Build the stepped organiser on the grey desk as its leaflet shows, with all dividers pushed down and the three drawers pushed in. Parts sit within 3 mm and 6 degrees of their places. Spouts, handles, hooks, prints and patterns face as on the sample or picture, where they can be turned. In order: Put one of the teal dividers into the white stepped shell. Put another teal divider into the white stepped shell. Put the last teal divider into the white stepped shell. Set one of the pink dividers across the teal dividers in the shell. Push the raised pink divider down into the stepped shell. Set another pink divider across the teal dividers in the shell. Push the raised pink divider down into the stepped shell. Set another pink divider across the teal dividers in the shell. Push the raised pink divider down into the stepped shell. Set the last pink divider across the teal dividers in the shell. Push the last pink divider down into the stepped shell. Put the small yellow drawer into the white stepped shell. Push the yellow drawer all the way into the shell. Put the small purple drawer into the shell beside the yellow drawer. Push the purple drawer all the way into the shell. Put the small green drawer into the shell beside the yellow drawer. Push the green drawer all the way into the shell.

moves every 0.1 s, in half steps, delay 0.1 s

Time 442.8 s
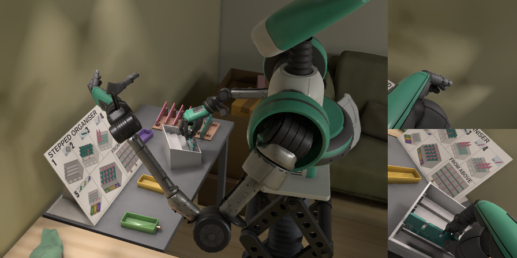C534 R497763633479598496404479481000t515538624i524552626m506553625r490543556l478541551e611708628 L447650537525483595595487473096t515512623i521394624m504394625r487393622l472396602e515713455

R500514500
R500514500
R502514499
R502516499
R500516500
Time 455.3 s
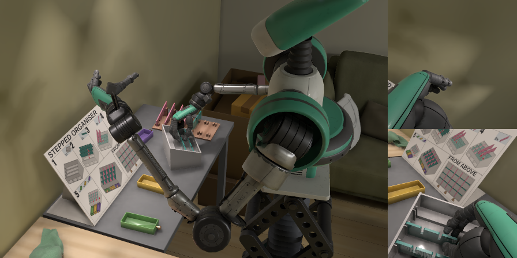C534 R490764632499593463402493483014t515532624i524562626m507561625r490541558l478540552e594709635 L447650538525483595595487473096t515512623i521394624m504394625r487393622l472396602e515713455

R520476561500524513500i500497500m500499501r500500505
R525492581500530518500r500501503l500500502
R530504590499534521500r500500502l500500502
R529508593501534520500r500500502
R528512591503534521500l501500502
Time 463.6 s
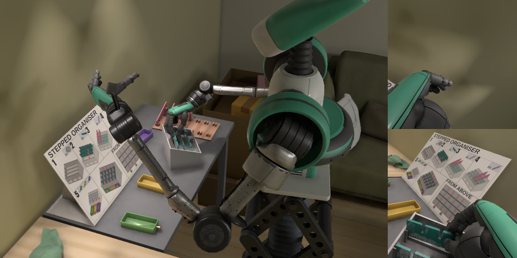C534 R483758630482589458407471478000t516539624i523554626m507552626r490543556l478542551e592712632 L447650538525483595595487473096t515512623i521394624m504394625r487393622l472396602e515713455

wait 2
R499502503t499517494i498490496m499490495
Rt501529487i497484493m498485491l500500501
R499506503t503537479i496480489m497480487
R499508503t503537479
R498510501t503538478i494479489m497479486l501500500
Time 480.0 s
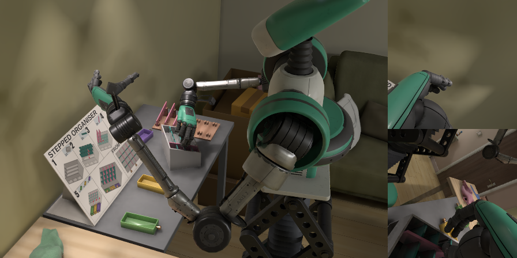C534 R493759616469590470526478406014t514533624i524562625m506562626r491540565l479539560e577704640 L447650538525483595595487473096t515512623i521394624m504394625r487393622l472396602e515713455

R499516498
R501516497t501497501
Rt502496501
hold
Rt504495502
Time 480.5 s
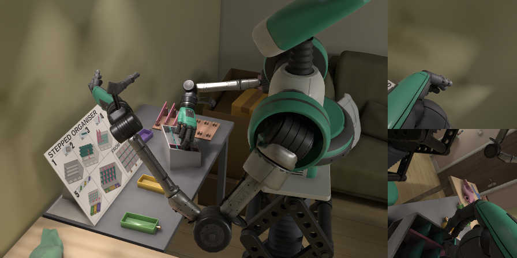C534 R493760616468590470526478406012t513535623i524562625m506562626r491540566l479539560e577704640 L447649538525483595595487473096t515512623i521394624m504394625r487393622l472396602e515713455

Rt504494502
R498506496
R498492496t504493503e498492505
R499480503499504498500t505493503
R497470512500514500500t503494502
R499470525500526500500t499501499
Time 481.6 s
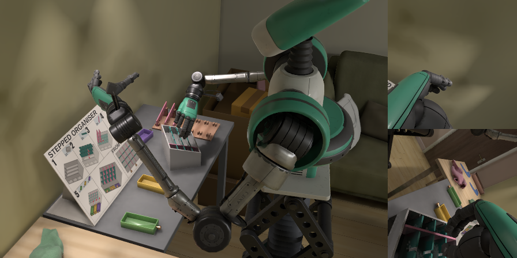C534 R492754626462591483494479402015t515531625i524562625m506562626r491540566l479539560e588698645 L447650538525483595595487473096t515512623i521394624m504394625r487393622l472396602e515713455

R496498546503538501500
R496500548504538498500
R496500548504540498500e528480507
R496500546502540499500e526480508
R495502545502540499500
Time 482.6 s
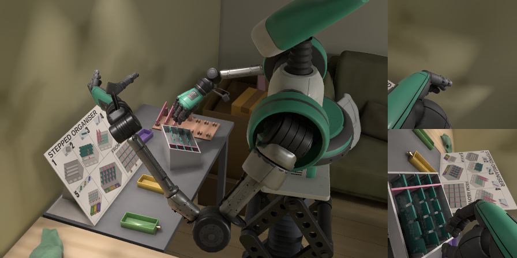C534 R489754650462592511436482426015t515531624i524562625m506562626r491540566l479539560e599691647 L447650538525483595595487473096t515512623i521394624m504394625r487393622l472396602e515713455

R493504545503540496500
R493504545503540496500e492460520
R493504545502538499500e486454522
R493504545502538499500e484454521
R493504545501538497500e484476512
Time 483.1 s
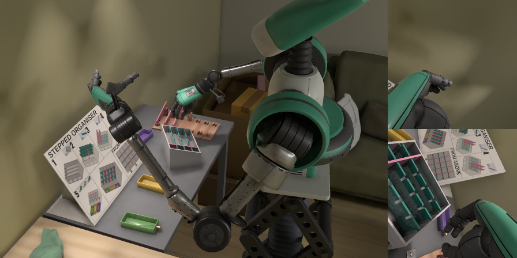C534 R488755663471592525412485454015t515531624i524562625m506562626r491540566l479539560e598681651 L447650538525483595595487473096t515512623i521394624m504394625r487393622l472396602e515713455

R492504544499538498500e491508500
R491506546499540498500e499542485
R493510545501540497500e500564473
R492508548501542497500e495570467
R491508546501542497500
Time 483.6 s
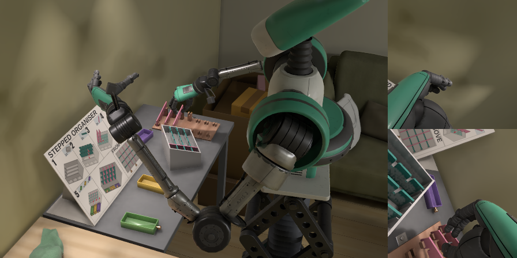C534 R486757675483593533402487486016t515531624i524562625m506562626r491540566l479539560e596690648 L447650538525483595595487473096t515512623i521394624m504394625r487393622l472396602e515713455

R491512546501540497500
R491514546501540497500
R494518543499538498500
R494520538499536498500
R495524527501528497500
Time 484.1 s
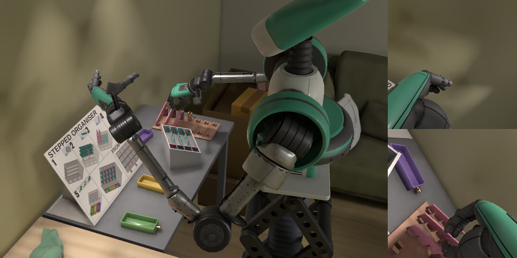C534 R485760687496593536403488520016t515531624i524562625m506562626r491540566l479539560e589703640 L447650538525483595595487473096t515512623i521394624m504394625r487393622l472396602e515713455

R497526512501516497500
R501522502
R502512499500502500500
hold
hold
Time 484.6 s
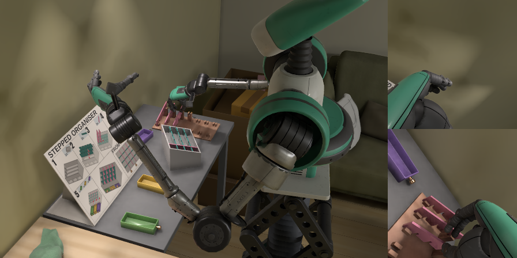C534 R484765689501593536405489530016t515531624i524562625m506562626r491540566l479539560e586707638 L447650538525483595595487473096t515512623i521394624m504394625r487393622l472396602e515713455

hold
R500506500
R500514500
R500522500
R499522498
R499522498
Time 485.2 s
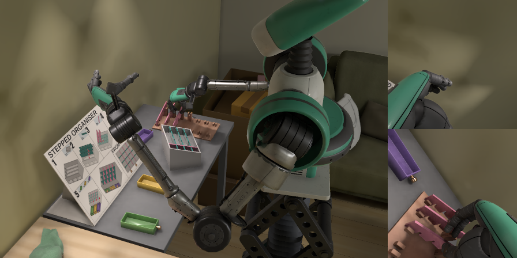C534 R484768689501593536405489531016t515531624i524562625m506562626r491540566l479539560e585708637 L447650538525483595595487473096t515512623i521394624m504394625r487393622l472396602e515713455

R500518500
hold
R500502500
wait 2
Rt500505500i500495500m500494500
hold
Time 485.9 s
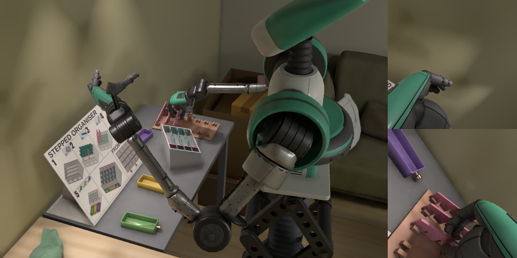C534 R484771689501593536405489530015t515531624i524562625m506562626r491540566l479539560e584709636 L447650538525483595595487473096t515512623i521394624m504394625r487393622l472396602e515713455

Ri500494500m500494500
Rt500504500i500494500m500494500
Rt500504500i500494500m500494500
R500500500t500504500i500495500
R500492500t500503499i499498499m500498499
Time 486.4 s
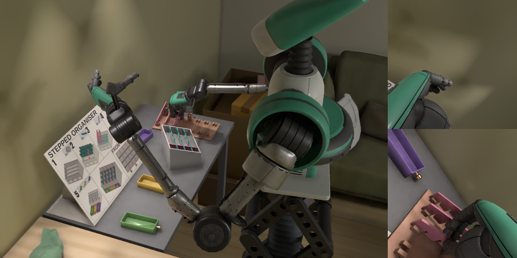C534 R484771689501593536405489530001t515537625i524554626m506553626r491540566l479539560e584709636 L447650538525483595595487473096t515512623i521394624m504394625r487393622l472396602e515713455

R500480500t501511496i498495498m499495497r499500498l500500498
R502466499500494500500t502518493i497493496m499492495r500500497l500500497
R503458496500486500500t502519492i498492496m499492495l501500497
R504458489500476500500t502519493i498490496m499491495r500500497l501501497
R504462480500468500500r500500497
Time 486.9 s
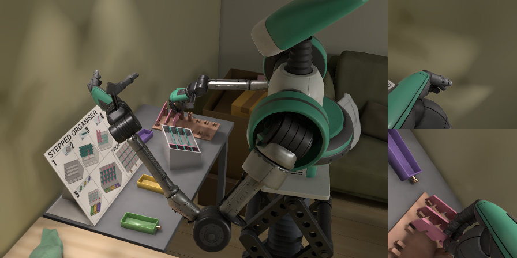C534 R484764689499593536404489524000t516539624i524553625m506552625r491540563l479539557e588704640 L447650538525483595595487473096t515512623i521394624m504394625r487393622l472396602e515713455

R505468473500462500500t501517493l500500498
R507472468498460501500t501518493r500500497l500500498
R505476464498460501500
R506478462499460498500r500501497l500501498
R506480462499460498500
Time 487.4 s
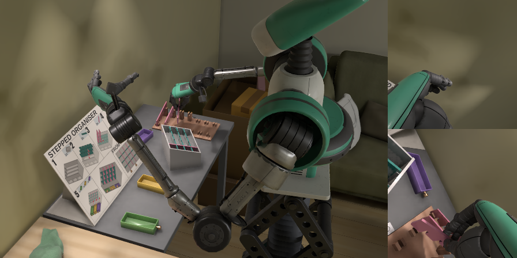C534 R485758682488593534401489495000t515539624i524552626m505552625r491540559l479540554e593692647 L447650538525483595595487473096t515512623i521394624m504394625r487393622l472396602e515713455

R506482462500460500500
R507484463498462501500r499501499l500501498
R506484462498462501500
R505484460497460499500
R505486460500460500500r500501499
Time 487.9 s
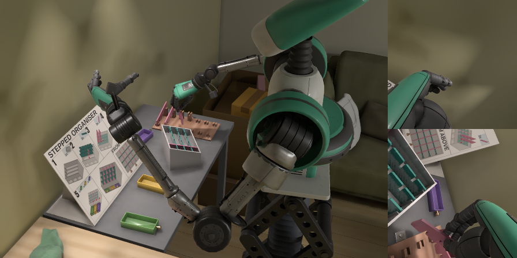C534 R486753671477593528409490459000t515539624i524552626m505552625r490541557l478541551e595680652 L447650538525483595595487473096t515512623i521394624m504394625r487393622l472396602e515713455

R505486460500460500500
R505488460500460500500
R504488458500460500500
R504490458500460500500
R504490458500460500500
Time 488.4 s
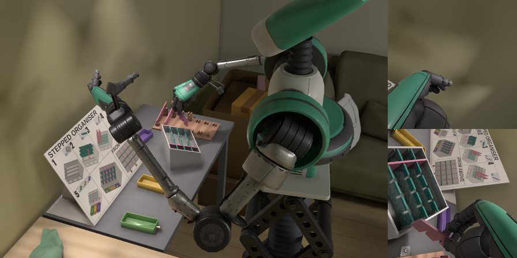C534 R487751661470593520426490433000t515539624i524552626m505552625r490542556l478541551e595684651 L447650538525483595595487473096t515512623i521394624m504394625r487393622l472396602e515713455

R505490460499460498500
R503492459497460499500
R503492459497460499500
R504494458500460500500
R504494458500460500500
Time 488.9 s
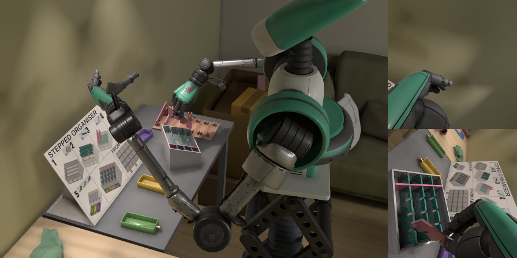C534 R488748650465593508454490412000t515539624i524552626m505552625r490542556l478541551e592688650 L447650538525483595595487473096t515512623i521394624m504394625r487393622l472396602e515713455

R504494458500460500500
R503496456500462500500
R504498458500462500500
R504498458499460498500
R503500459499460498500
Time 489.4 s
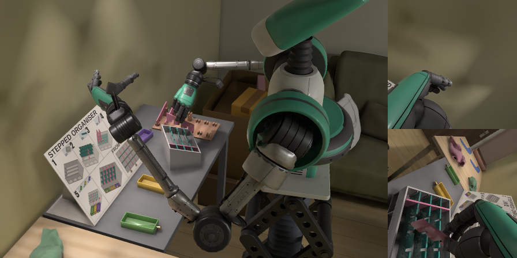C534 R489747638464593495489491401000t515539624i524552626m505552625r490542556l478541551e584692648 L447650538525483595595487473096t515512623i521394624m504394625r487393622l472396602e515713455

R502502457500460500500
R503510459500462500500
R501514464500462500500
R501520475500470500500
R500522487500480500500
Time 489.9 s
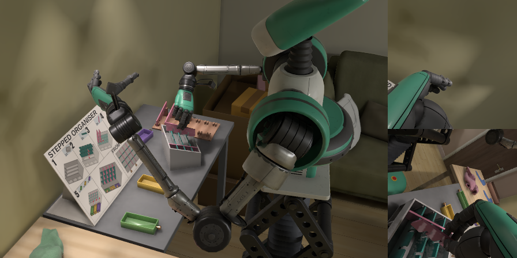C534 R490750628468593484523491403000t515539624i524552626m505552625r490542556l478541551e576697645 L447650538525483595595487473096t515512623i521394624m504394625r487393622l472396602e515713455

R502518495
hold
hold
hold
hold
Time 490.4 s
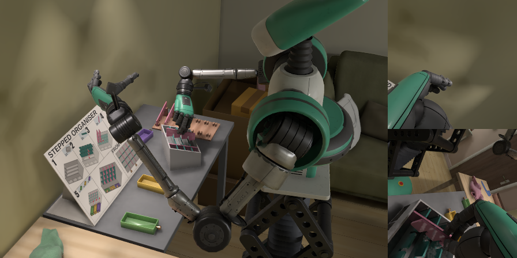C534 R490752627469593482528491405000t515539624i524552626m505552625r490542556l478541551e574698644 L447650538525483595595487473096t515512623i521394624m504394625r487393622l472396602e515713455

R500500500
R502504499502498499500
R502506499502496499500
R504508498
R502510499500498500500
R502512499
R500510500
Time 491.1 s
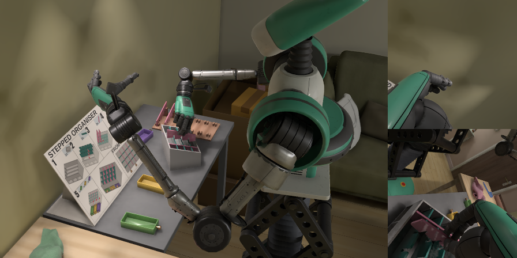C534 R490754627470594482530491405000t515539624i524552626m505552625r490542556l478541551e574698644 L447650538525483595595487473096t515512623i521394624m504394625r487393622l472396602e515713455

R501510502t501518493i497489496m501491496r500501500
R501512502
R500514500
R500514500
R500514500m498492496
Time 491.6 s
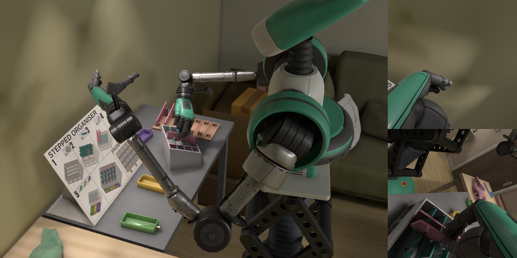C534 R490757627470594482530491405000t515539624i524552626m507552625r490543556l478541551e573699643 L447650537525483595595487473096t515512623i521394624m504394625r487393622l472396602e515713455

R502514499
R502514499
R500512500
R500512500
R500512500
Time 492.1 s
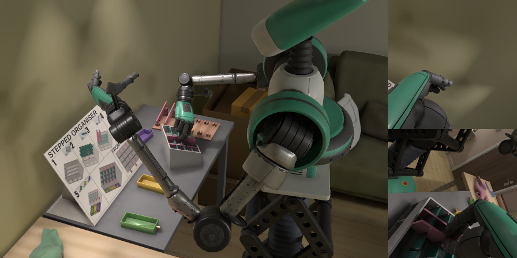C534 R490760627470594482530491405000t514539624i524552626m506552626r490543556l478541551e573700642 L447650537525483595595487473096t515512623i521394624m504394625r487393622l472396602e515713455

R500512500
R501512502
hold
hold
Rt501509497i499495498m500496498
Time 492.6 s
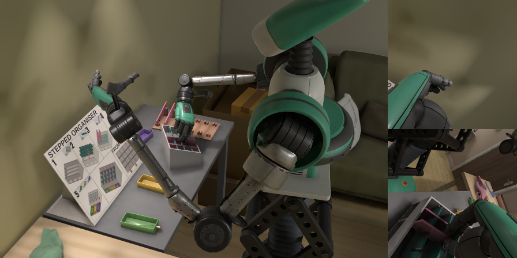C534 R491761627470594482530491405000t514538624i524552626m506552626r490543556l478541551e573701642 L447650537525483595595487473096t515512623i521394624m504394625r487393622l472396602e515713455

R500504500t500501500i501500500m500499500
Rt500499500i500501500m500501500
R498502501t500499500i500502500m500502500
Rt500499499i500503500m500503500
R500498500t500498499i500504500m500503500
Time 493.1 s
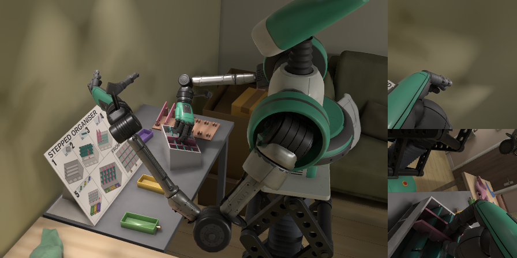C534 R491761627470594482530491405002t514536625i524552626m506553626r490543556l478541551e573701642 L447650537525483595595487473096t515512623i521394624m504394625r487393622l472396602e515713455

R500488500t500493500i501511500m500508500r500499502l500500502
R500478500i500511500r500498506l500499503e503486512
R500466500t501496501i500506500r500499505l501498506
R499464498497500499500t501501500i499501500r500499503l500499503
R501472493489500496500r500500502
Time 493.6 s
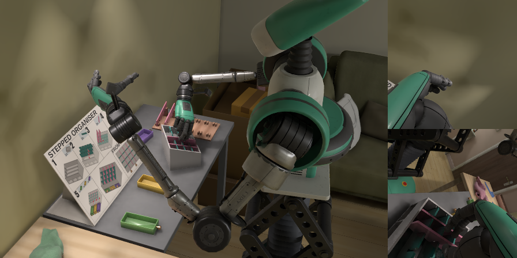C534 R491757627470594482530492405018t514530624i524563625m506562626r490541561l478540554e573699644 L447650538525483595595487473096t515512623i521394624m504394625r487393622l472396602e515713455

R500488487482500495500i500499500r500500502l500500502
R500502487482500495500m501500499r500500502
R499508489485500496500r500500502
R501510493r500500502l500500502
R501514497
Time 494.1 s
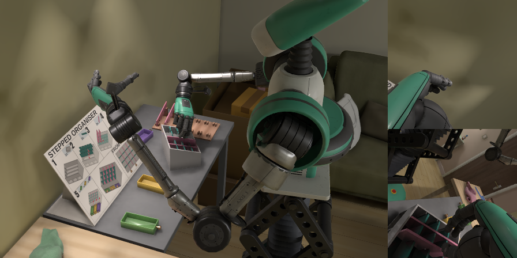C534 R491755624473592471530479407015t515532624i524562625m506562625r490541564l478540558e571700643 L447650538525483595595487473096t515512623i521394624m504394625r487393622l472396602e515713455

R500518500500500500500
R500520500r500499501
R499522498
R499524498
R499522498
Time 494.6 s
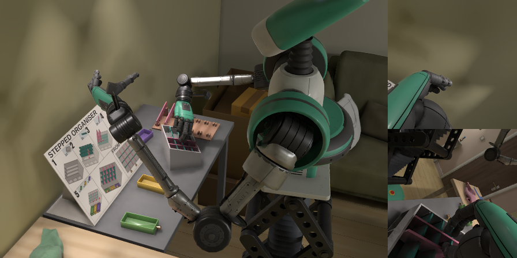C534 R491759624473592470530478407014t515532624i524562625m507562625r490540566l478540559e570702641 L447650538525483595595487473096t515512623i521394624m504394625r487393622l472396602e515713455

R500516500
R501516497t500497501
hold
Rt501495502
Rt501494502
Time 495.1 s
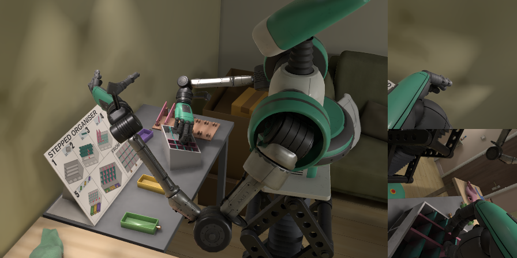C534 R491760624473592470530479407012t514535623i524562625m507562625r490540566l478540559e570702641 L447649537525483595595487473096t515512623i521394624m504394625r487393622l472396602e515713455

hold
R498506496t502493502
R498492496t502492503
R498478501499506498500
R497470512500516500500t501494502
R496472524500526500500t500501499
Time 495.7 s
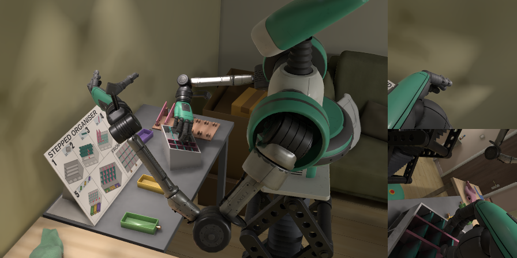C534 R490758624473592471527478406019t516528626i524562625m507562625r490540566l478540559e571702641 L446650537525483595595487473096t515512623i521394624m504394625r487393622l472396602e515713455

R495482536500534500500t500504498
R493488541500540500500t499504498
R492494544503542501500t499503499
R492496544503540501500
R490498545503540501500e532484511
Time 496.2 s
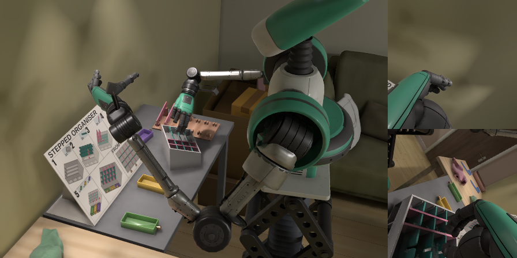C534 R488754635465592483494480402015t515532624i524562625m507562625r490540566l478540559e581698645 L447650538525483595595487473096t515512623i521394624m504394625r487393622l472396602e515713455

R490498545502540499500
R492498544502540499500
R491500542502540499500
R491500542504540500500
R489502543504540500500
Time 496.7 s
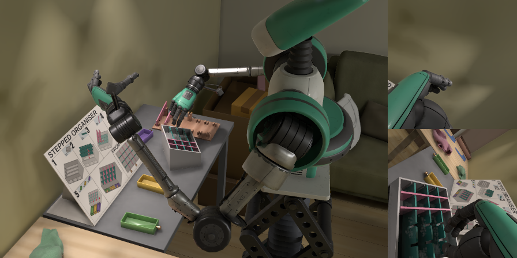C534 R486754645462592496464481409015t515532624i524562625m507562625r490540566l478540559e586695646 L447650538525483595595487473096t515512623i521394624m504394625r487393622l472396602e515713455

R491502542502540499500
R490502545502540499500
R490502545502540499500e515482508
R489502543502540499500
R489504543504540498500
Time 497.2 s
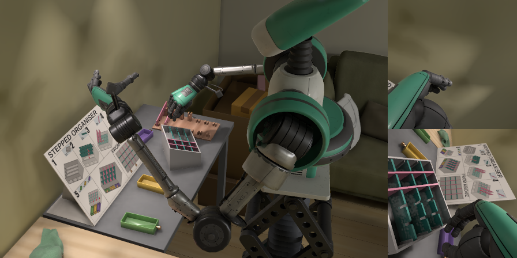C534 R483754657464593511434483427015t515532624i524562625m507562625r490540566l478540559e591693647 L447650538525483595595487473096t515512623i521394624m504394625r487393622l472396602e515713455

R489504543504540498500
R489504543502540499500
R489504541502540499500
R487504542502540499500
R487504542502540499500
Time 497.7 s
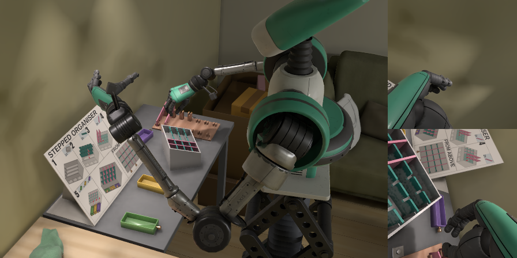C534 R481755668471593524413485453015t515532624i524562625m507562625r490540566l478540559e592688650 L447650538525483595595487473096t515512623i521394624m504394625r487393622l472396602e515713455

R487504542501540497500
R487504542501540497500
R487506542501540497500
R489510543501540497500
R488510544501540497500
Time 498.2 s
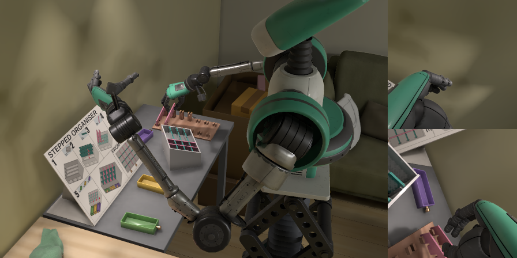C534 R478757680484593533401487489015t515532624i524562625m507562625r490540566l478540559e587690649 L447650538525483595595487473096t515512623i521394624m504394625r487393622l472396602e515713455

R488512544501540497500
R487512542502540499500
R488514539501540497500
R490518536501538497500
R492522526501530497500
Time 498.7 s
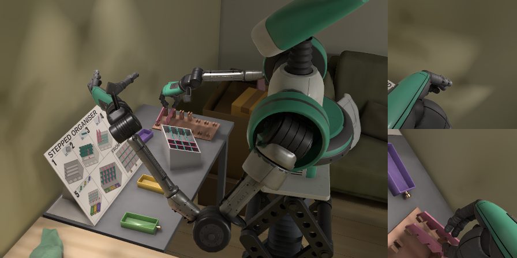C534 R476760690497593535403489520015t515532624i524562625m507562625r490540566l478540559e581699644 L447650538525483595595487473096t515512623i521394624m504394625r487393622l472396602e515713455

R497528512502516499500
R499522503502506499500
hold
R500502500
hold
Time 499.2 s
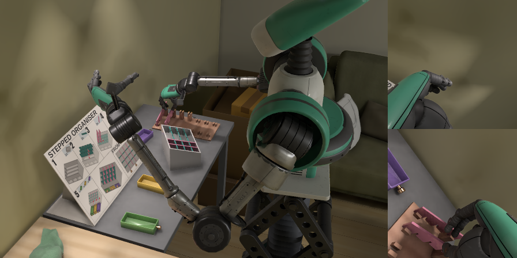C534 R475765693501593536405489530015t515532624i524562625m507562625r490540566l478540559e575704640 L447650538525483595595487473096t515512623i521394624m504394625r487393622l472396602e515713455

hold
R500506500498500501500
R502514499
R502522499
R502524499
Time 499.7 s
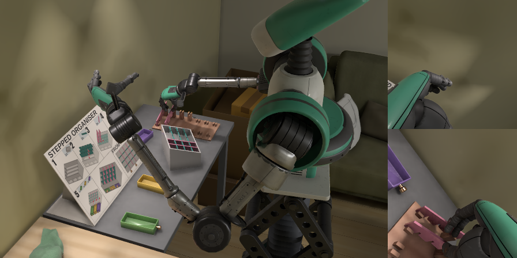C534 R475767693501593536405489530015t515532624i524562625m507562625r490540566l478540559e575704640 L447650538525483595595487473096t515512623i521394624m504394625r487393622l472396602e515713455

R500524500
R499518498
R500512500
hold
hold
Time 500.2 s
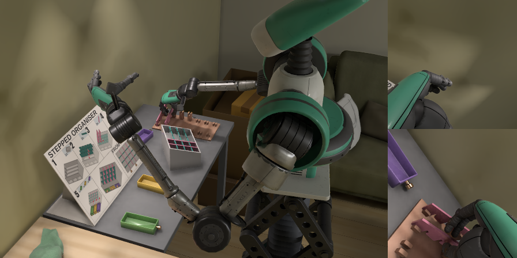C534 R475771693501593536405489530015t515532624i524562625m507562625r490540566l478540559e573706638 L447650538525483595595487473096t515512623i521394624m504394625r487393622l472396602e515713455

hold
hold
R500498500
hold
R503498501
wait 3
Rt500504500i500495500m500496500
hold
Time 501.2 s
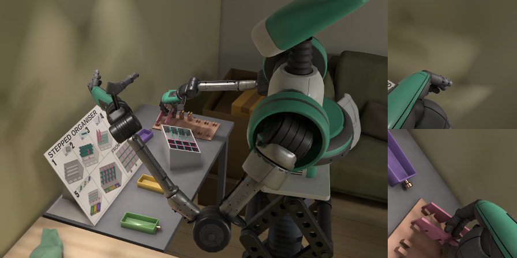C534 R476771693501593536405489530015t515532624i524562625m507562625r490540566l478540559e574706638 L447650538525483595595487473096t515512623i521394624m504394625r487393622l472396602e515713455

Rt500504500i500495500m500496500
Rt500504500i500494500m500496500
Rt500504500i500495500m500496500
Rt500504500i500494499m500496500
Rt500499500i499499499m500495500
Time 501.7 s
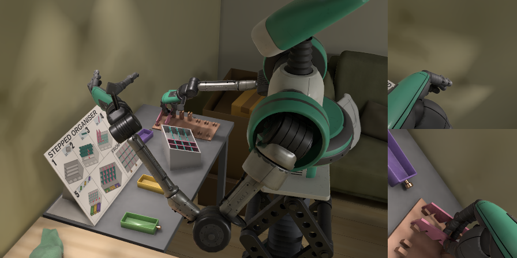C534 R475771693501593536405489530002t515538624i524554626m507555625r490540566l478540559e574706638 L447650538525483595595487473096t515512623i521394624m504394625r487393622l472396602e515713455

Rt500501499i499498499m500498500
Rt501508498i498496499m499498499r500500499l501500500
Rt502516495i498493498m499496498r500500497l501500498
Rt502521493i498490497m499494496
Rt502519493i498490496m499493496r500500497l501500497
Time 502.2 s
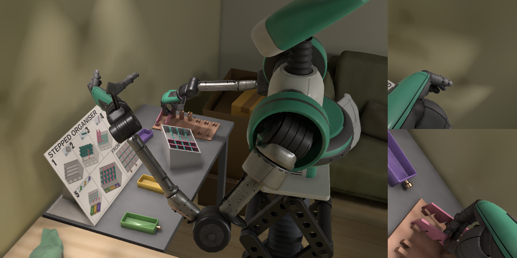C534 R475771693501593536405489530000t515539624i523553626m506554625r490540564l479540558e574706638 L447650538525483595595487473096t515512623i521394624m504394625r487393622l472396602e515713455

R500492500i498489496m499492496r500500497
R500478500l500500498
R499464498500496500500r500500497l500500498
R502460495499488498500
R505458491499476498500m500492496r500500497l500501498
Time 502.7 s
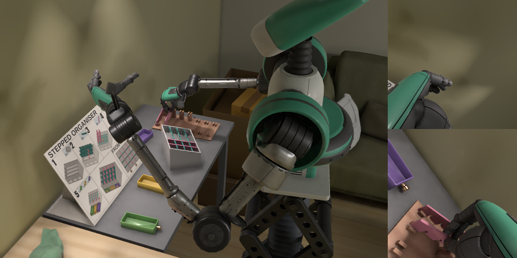C534 R475767693500593536405489528000t515540624i524553626m505554625r490540560l479540555e575705640 L447650538525483595595487473096t515512623i521394624m504394625r487393622l472396602e515713455

R507462483500468500500
R508468476498462501500r500501498l500501498
R508474470498460501500
R509476467498460501500
R510478466500462500500t501518493r499501499l500501499
